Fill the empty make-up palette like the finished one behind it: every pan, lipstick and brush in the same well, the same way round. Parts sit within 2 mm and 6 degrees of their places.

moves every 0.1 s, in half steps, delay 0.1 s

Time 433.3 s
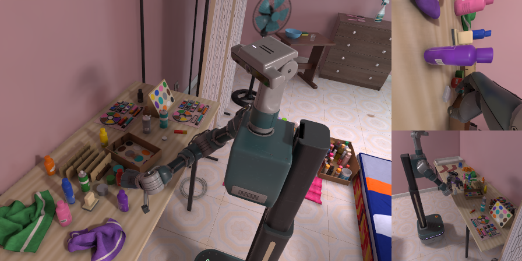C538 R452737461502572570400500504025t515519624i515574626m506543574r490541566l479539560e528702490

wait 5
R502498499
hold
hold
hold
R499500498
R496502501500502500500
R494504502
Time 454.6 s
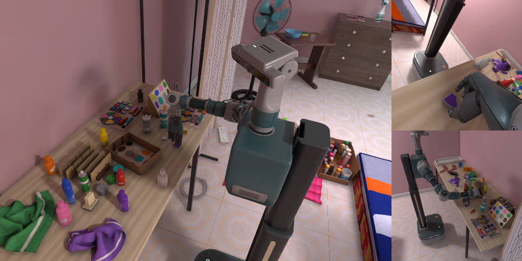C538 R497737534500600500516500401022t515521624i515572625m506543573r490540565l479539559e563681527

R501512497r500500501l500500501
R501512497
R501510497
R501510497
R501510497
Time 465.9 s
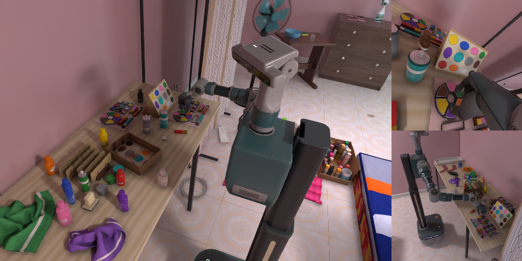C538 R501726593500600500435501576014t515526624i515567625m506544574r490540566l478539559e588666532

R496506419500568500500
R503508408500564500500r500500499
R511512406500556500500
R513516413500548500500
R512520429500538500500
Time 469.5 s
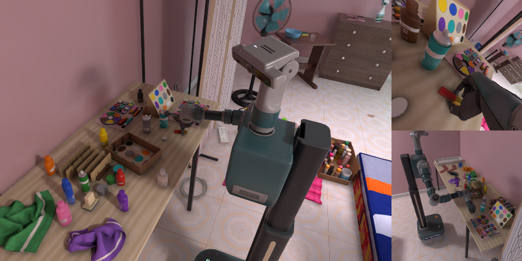C538 R503741564500600500500500600014t515526624i515567625m506544575r490540566l478539559e585685522

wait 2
R501494497t500504500i500495500
R501490497
R501490497t500504500i500495500
Rt500504500i500495500
Ri500495500
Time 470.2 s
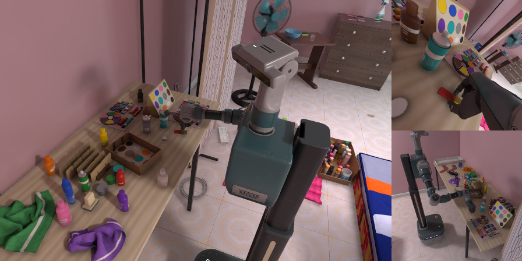C538 R503740563500600500500500600008t515530624i515563625m506544575r490540566l478539559e585685522

Rt500504500i501494500
Rt500502499i500497499
Rt501506498i501493497m500500497r500500498l501500498
Rt501507498r500500497
Rt501508498i501493498m500500497r500500497l501500497
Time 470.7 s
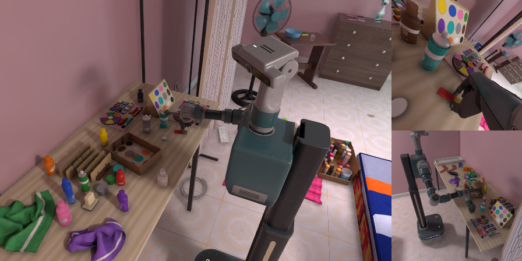C538 R503740563500600500500500600005t515531624i516559625m506544574r490540565l479539559e585685522

Rm500500497r500500497
Rm500500497r500500497l500500498
R500494500m500500497r500500497l500500498
R500482500
R501468504500498500500m500500497r500501498l500501498
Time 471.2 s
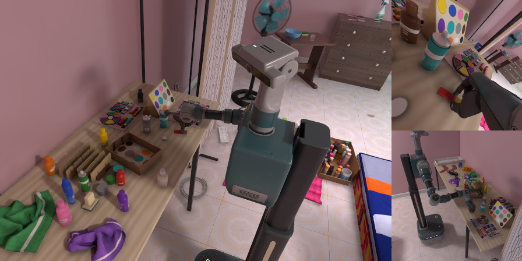C538 R503740563500600500500500600005t515532624i516559625m506544569r490540561l479539555e585685522

R501458523500488500500
R503458547500476500500
R506464576500460500500m500501498r500501499l500501499
R508472594498448501500
R513478601499440503500
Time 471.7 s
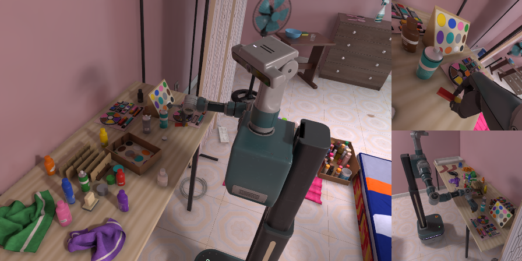C538 R503731572501600500484500599005t515532624i516559625m507544566r490541559l478541553e588677527

R520482597501434502500
R529488581503432501500
R536492564503434501500e511448515
R542498543501438502500e509462509
R546500529501442502500
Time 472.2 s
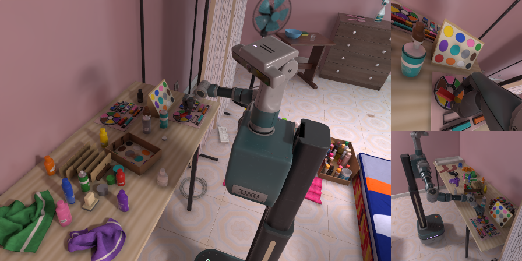C538 R508728595501600499434501575005t515532624i516559625m507545565r490542558l478541552e592662532

R545504515501448504500
R542510505501454502500
R535520497500462500500
R523528494500472500500
R513526496502484499500
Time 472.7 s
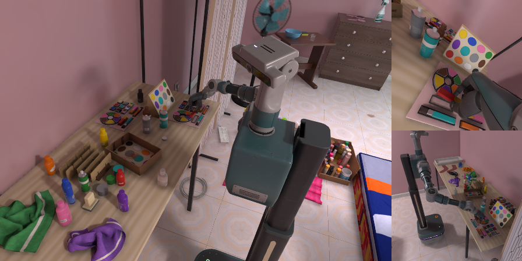C538 R518730599500600499409500541005t515532624i516559625m507545565r490542558l478541552e594663532

R507518496
R503508495500498500500
R503504497
hold
R501500496
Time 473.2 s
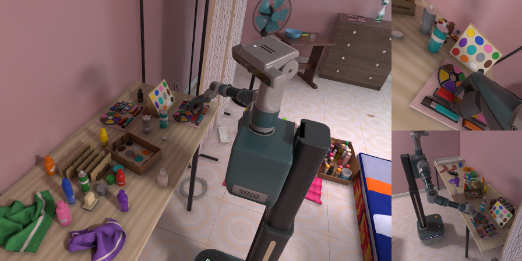C538 R520735599500600500406500534005t515532624i516559625m507545565r490542558l478541552e592667530

R501498496
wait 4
R503496495
hold
hold
hold
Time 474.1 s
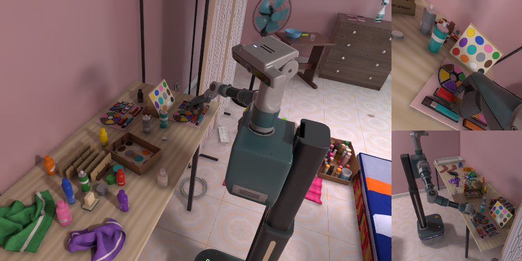C538 R520735599500600500406500534005t515532624i516559625m507545565r490542558l478541552e592667530

hold
R501500496500498500500
R501502496
R501504496
R501504496
R501506496
R503506497
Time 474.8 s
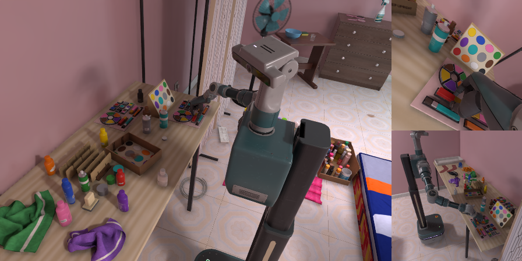C538 R520736599500600500406500533005t515532624i516559625m507545565r490542558l478541552e592668530

R503504497
R503504497
R501504496
R501506496
R501506496
